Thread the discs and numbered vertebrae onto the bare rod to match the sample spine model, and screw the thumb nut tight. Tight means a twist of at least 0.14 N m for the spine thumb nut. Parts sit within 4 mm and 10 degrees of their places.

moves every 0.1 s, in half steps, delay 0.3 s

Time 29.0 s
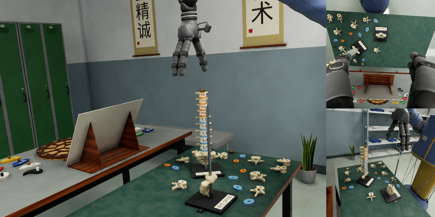C510 R527517536500600500438500422152t500408677i515590678m485590678e622427592

R501498496
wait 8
R502500499t500501500i500499500m500499500
R506512505501500502500t500509500i500491500m500491500e510494505
R512528513501500504500t500512500i500488500m500488500e523486508
R521544521502498506500t500511499i500489499m500489499e534482515
R528558529502498506500t500508499i500490499m500490499e541480519
R532572536502498508500t500507500i500489500m500489500e544492533
R535584539501498510500t500506500i500488500m500488500e537518553
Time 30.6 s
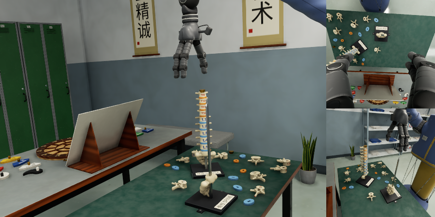C510 R529521539499600500438500422139t500418677i515580679m485580679e626424593

R538590541501498510500t500506500i500488500m500488500
R538590541501498510500t500507500i500488500m500488500
R537592539502498512500t500508500i500488500m500488500e524566578
R536590537502496512500t500508500i500488500m500488500e525570576
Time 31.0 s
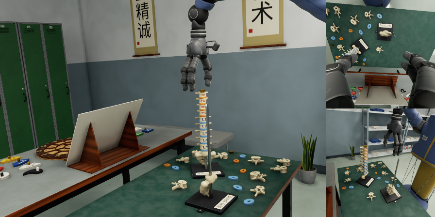C510 R535537547493600502439497420117t500427677i515566678m485566678e634426602

R538592534504496511500t500509500i500488498m500488498e525566568
R537592533504498511500t500509500i500488493m500488493e524560557
R536594529504498513500t500510500i500488488m500488488e523560556
R537594526504498513500t500510500i500487485m500487485e520562552
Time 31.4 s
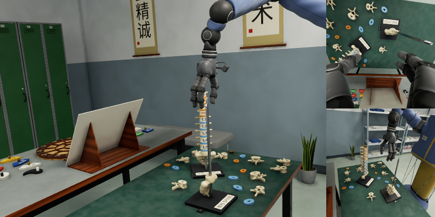C510 R543557556486599502441493419093t500436677i515552678m485552678e639439617

R539596524504498513500t500510499i500489489m500489489e519564549
R538596522504496513500t500512491i500490494m500490494e518566545
R540596521507496515500t500512486i500493498m500493498e517570543
R542596521507498515500t500511484e517574543
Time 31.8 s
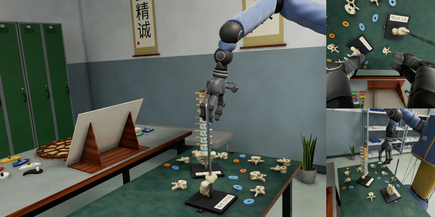C510 R550577562477597505443490418064t500448677i515535664m485535664e643450627

R542596523506498513500t500510490e520578544
R542594527506498513500t500508495e524582543
R540594528505498511500t500507499e525586540
R538596528505498511500t500495504i500498499m500498499e529590539
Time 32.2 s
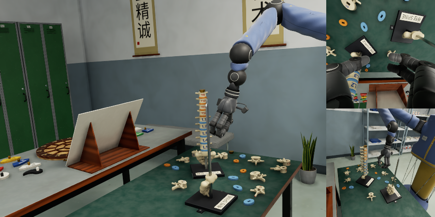C510 R558597567467594507446488417041t500464661i515527660m485527660e646465635

R535596527504500507500t500500501i500495498m500495498e528588535
R532594524503500503500t500503499i500499500m500499500e526592532
R524584518502500501500i500501501m500501501e536610535
R517570514e541602531
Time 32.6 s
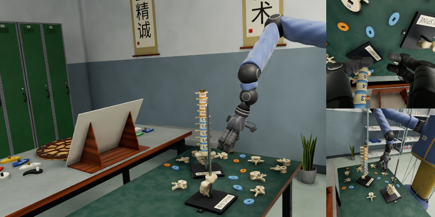C510 R566617574460591510448487416036t500467661i515526660m485526660e650482643

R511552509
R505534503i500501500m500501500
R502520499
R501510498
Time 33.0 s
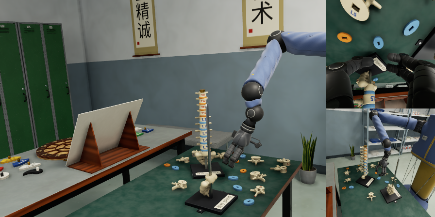C510 R570634578460591511448487416031t500472659i515525660m485525660e655500648

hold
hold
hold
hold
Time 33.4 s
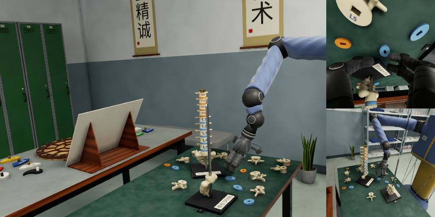C510 R571639578460591511448487416031t500472659i515526660m485526660e656503648

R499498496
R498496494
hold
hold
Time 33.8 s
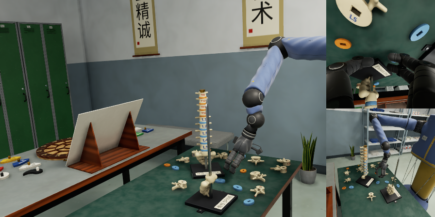C510 R571639578459591511448487416031t500472659i515526660m485526660e656503648

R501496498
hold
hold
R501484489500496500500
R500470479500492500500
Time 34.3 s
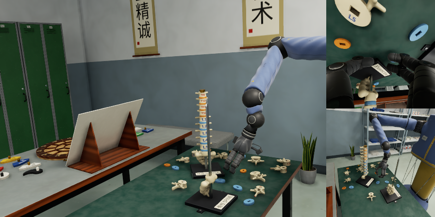C510 R571638578459591511448487416031t500472659i515526660m485526660e656502648

R500456460500486500500e494472495
R501452441500480500500e489470493
R501450420499472502500e484470490
R499452408499466502500e480480489
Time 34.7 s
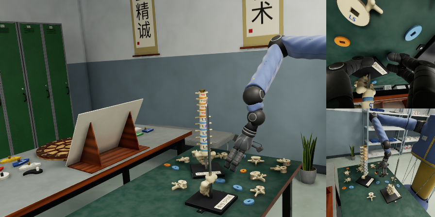C510 R571634574459591509453487413031t500472659i515526660m485526660e655499648

R496460399499464502500e471492488
R499474396498462501500e464500484
R501492393500462500500
R501506393500462500500
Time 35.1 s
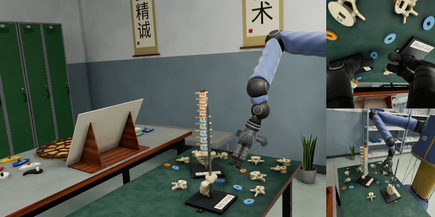C510 R571624556456590499474486405031t500472659i515526660m485526660e649494645

R501522395499462498500
R503536401501464498500e436546469
R503544415501470498500e445546471
R505544434499476498500e463548480
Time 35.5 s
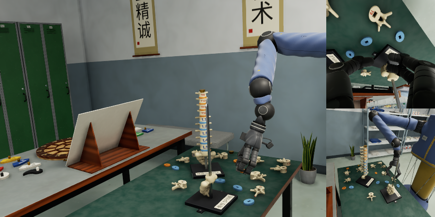C510 R571625534459590488500487401031t500472659i515526660m485526660e635497638

R504538459498484501500e486546496
R504530478498490501500
R501520489500494500500
R500514494500496500500
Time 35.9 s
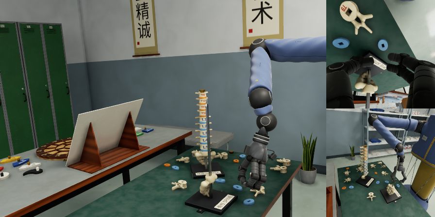C510 R572634520463591481518487402031t500472659i515526660m485526660e625506632

hold
hold
hold
R501506498
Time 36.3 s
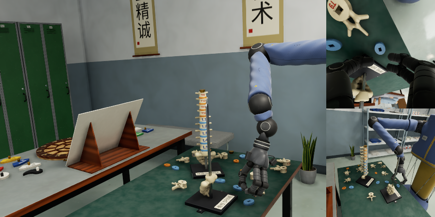C510 R572638518463591480521487403031t500472659i515526660m485526660e625510632

R501516498
R499534496
R499546496501502502500
R499540498
R502522499e506518505
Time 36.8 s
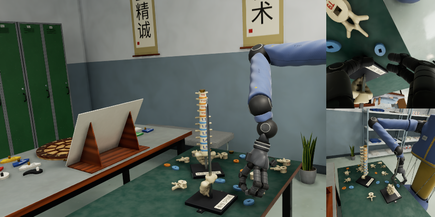C510 R572640518463591480521487403031t500472659i515526660m485526660e625513633

R501510498e502506499
R499506496e505510503
R499506498e508512506
hold
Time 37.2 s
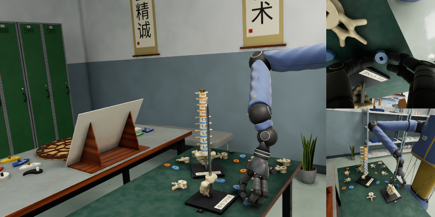C510 R572647518462590480520487403031t500472659i515526660m485526660e625519632

R499506498
Ri500501502
R501506498
Ri500501503
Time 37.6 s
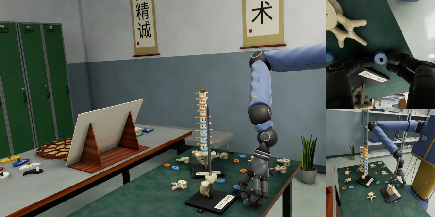C510 R572648518462590480520487403031t500473658i515526659m485526660e625519632

Rt500503501i500498502m500496500
R499502498t500504501i500491502m500495500
R499498498m500495500
Rt500499500i500501501m500495500
Rt500499499m500495500
Rt500501498i500498499m500499499
Rt500503499i500496500m500500499
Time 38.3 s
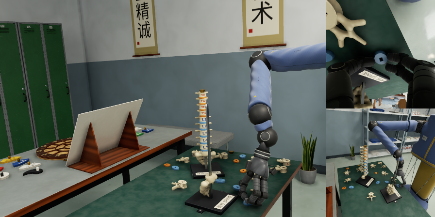C510 R572647518463590480520487403025t500474660i515523661m485521660e625519633

Rt500503499i500495500
hold
Rt500503499m500499500
R499498498
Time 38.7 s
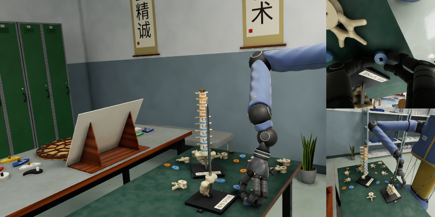C510 R572647518462590480520487403024t500475658i515523660m485519659e625519633

R499494498
R499488498i500495499
R501482498
R501470498t500502499i500496499m500501500
R501456498e499460504
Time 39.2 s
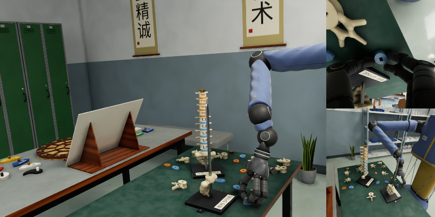C510 R572647518462590480520487403023t500475659i515523661m485518659e625518633

R499438498501496498500e500440500
R496420499501494498500e504422501
R492402500499494498500e511410501
R490394501499492498500e520402502
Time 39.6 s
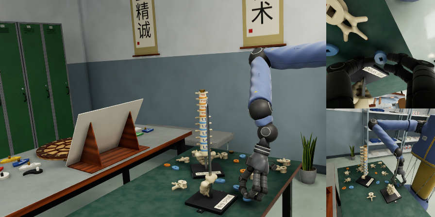C510 R572640518462590480520487403024t500475659i515523661m485519659e625510632

R485388505501490498500i500496498
R483386505501490496500t500503499m500499500
R483386505501490496500i500495498e539404503
R483386505501490496500t500504499e542404502
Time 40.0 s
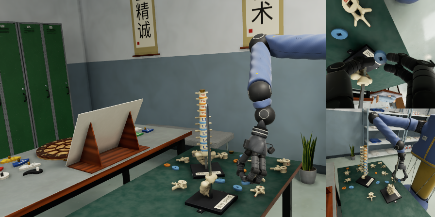C510 R570620519464591478526487404024t500475659i515523661m485519659e628490632

R485386505501490498500m500499500e544414499
R487386504501490498500e549420502
R489386504499488498500e552426501
R489386504499488498500e554430500
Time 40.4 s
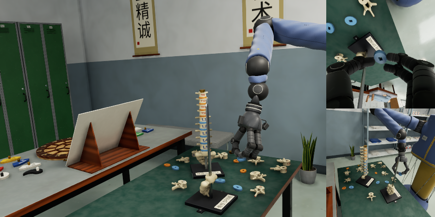C510 R567597521468592476532487406023t500475659i515523661m485518659e635470631

R490388501499488498500e554436498
R490388501500490500500e553440496
R485386498500490500500e549444495
R479388498498490501500e544450493
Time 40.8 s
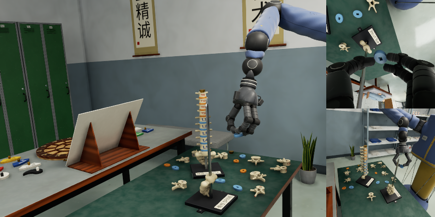C510 R565573522471592474539487409023t500475659i515523661m485518659e645454630

R466394500498490501500e532456490
R455400503501490502500e519462486
R433418506501490502500e496474480
R416442507501490502500t500503499e476486478
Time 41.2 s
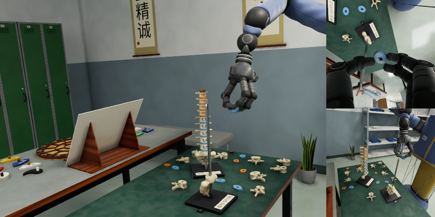C510 R562550523472592471546487412023t500475659i515523661m485518659e654442628

R415476509t500502499m500501500e463500482
R428502510500496500500i500496498e461512489
R452518506501496502500
R473524502t500503498i500495498
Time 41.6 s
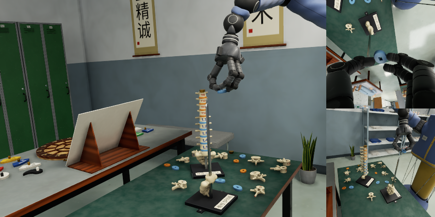C510 R547536524473591470552487416023t500475659i515523661m485518659e649438623

R489518499i500496498
R498510499t500502499
hold
hold
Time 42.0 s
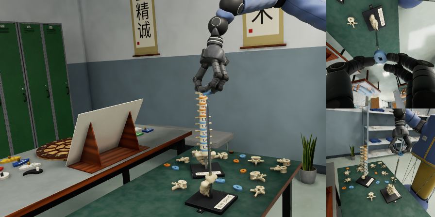C510 R538540526474591469554487417023t500475659i515522661m485518659e644441622

hold
hold
hold
R501500496
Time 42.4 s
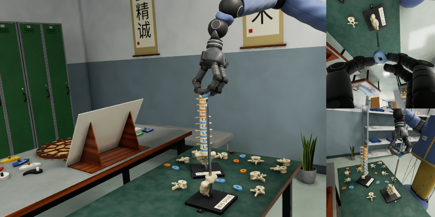C510 R538541526473591469554488417023t500475659i515522660m485518659e644441622

hold
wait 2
R501500496507502508500
R500500494512502517500
R502498493511502515500
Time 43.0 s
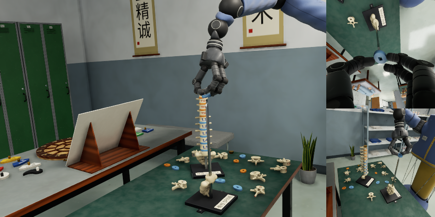C510 R538541526473591469554488417023t500475659i515522660m485518659e644441622

R502498493507502510500
R501502496
R499506496
R499506498
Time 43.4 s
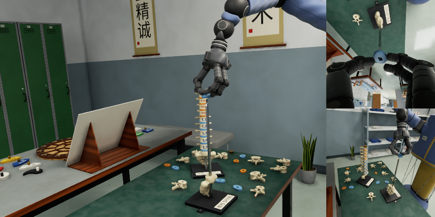C510 R538541526464590476553498415023t500474659i515522660m485519659e645439621

R499508498
R501508496
R501512496e496504501
R501514496
